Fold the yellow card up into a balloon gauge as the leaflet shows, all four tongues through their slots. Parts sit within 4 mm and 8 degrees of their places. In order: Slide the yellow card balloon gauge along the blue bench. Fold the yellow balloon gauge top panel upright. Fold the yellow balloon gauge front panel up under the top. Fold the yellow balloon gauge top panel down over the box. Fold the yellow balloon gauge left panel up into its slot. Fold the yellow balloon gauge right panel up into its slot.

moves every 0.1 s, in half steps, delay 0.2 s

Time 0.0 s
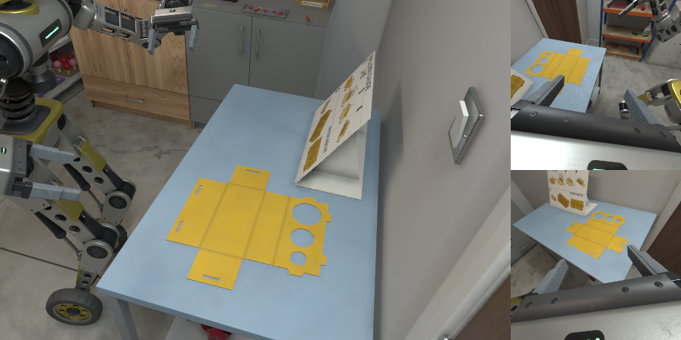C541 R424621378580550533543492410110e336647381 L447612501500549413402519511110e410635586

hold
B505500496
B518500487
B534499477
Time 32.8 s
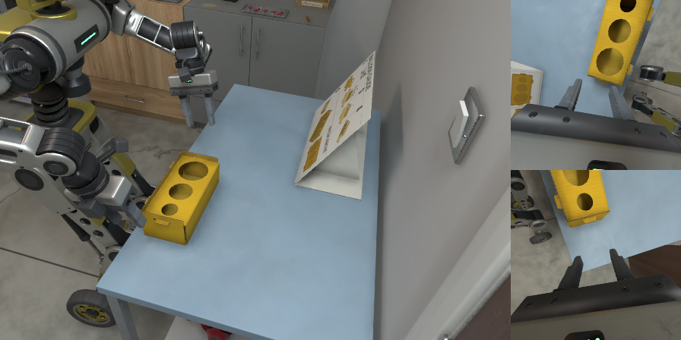C541 R445648375530594517592476469050e360575362 L472639453518594471405524519051e460625530

hold
R500502500
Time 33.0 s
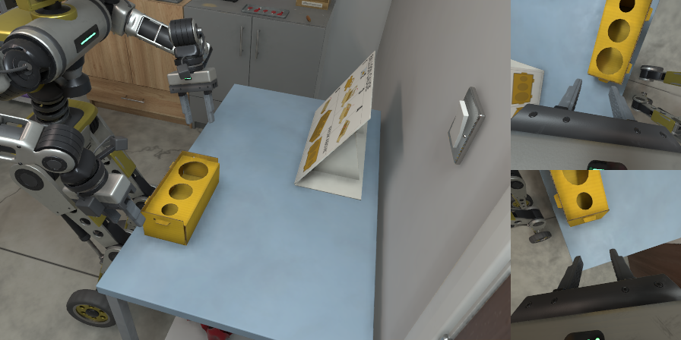C541 R445647375530594516592476469050e360575362 L472639453518594471405524519051e460625531

hold
R498500499
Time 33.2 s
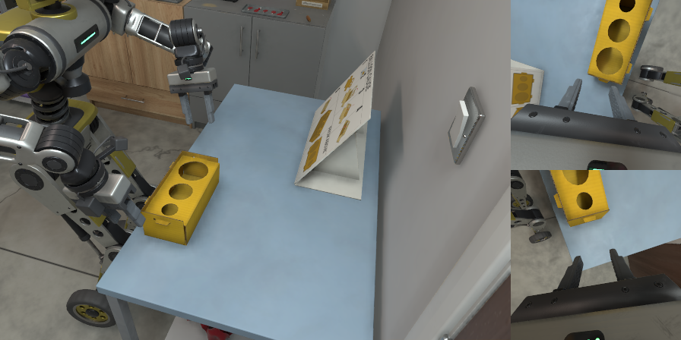C541 R445648375530594516592476469050e360574362 L472639453518594471405524519051e460625531

L498500499
hold
hold
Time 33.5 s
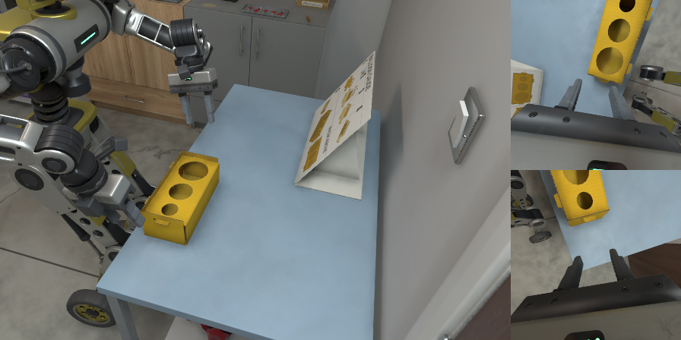C541 R445647375530594516592476469050e360574362 L472639453518594471405524519051e460625531

hold
hold
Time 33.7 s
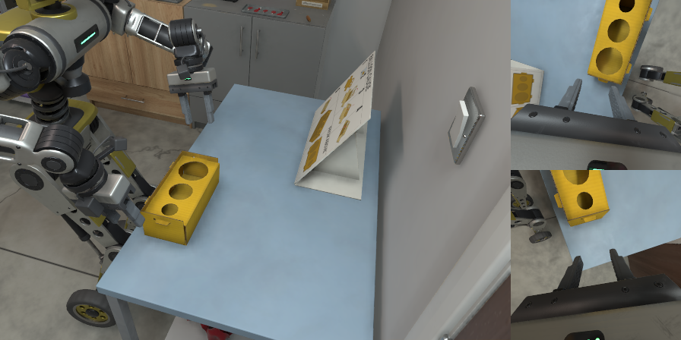C541 R445647375530594516592476469050e359574362 L472639453518594471405524519051e460625531

hold
hold
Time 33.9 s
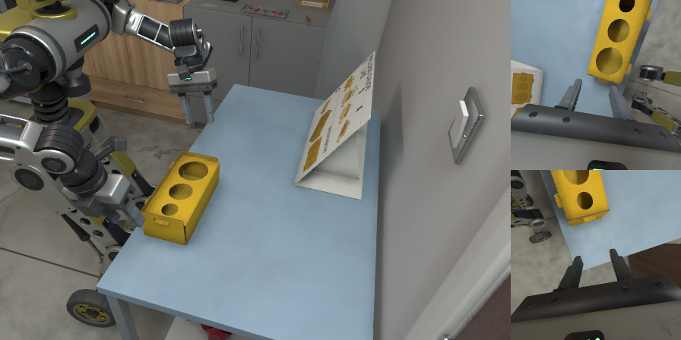C541 R445647375530594516592476469050e359574362 L472639453518594471405524519051e460625531

hold
hold
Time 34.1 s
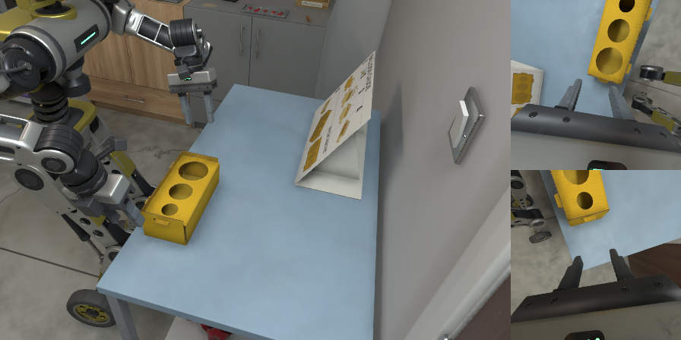C541 R445647375530594516592476469050e359574362 L472639453518594471405524519051e460625531

hold
hold
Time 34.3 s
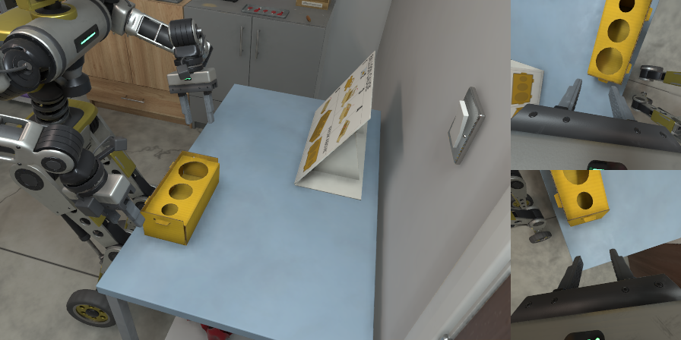C541 R445647375530594516592476469050e359574362 L472639453518594471405524519051e460625531

done
